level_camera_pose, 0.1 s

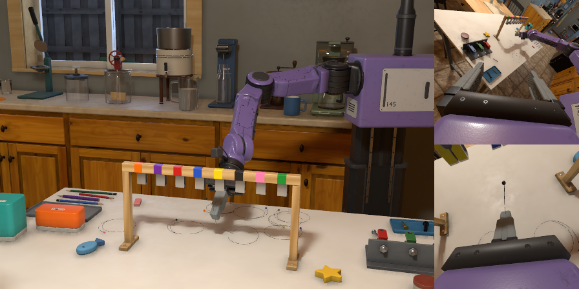R 1 497 1281, -29 67 -69, -92 0 39, 0. L 752 225 1411, -87 43 -24, -40 -32 86, 94. Camera 574, 0 24 97, 100 -1 0
R500624570471567431408500539000 L688556603413543476460468586094

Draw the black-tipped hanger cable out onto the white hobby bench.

R495631568467566433410499544000
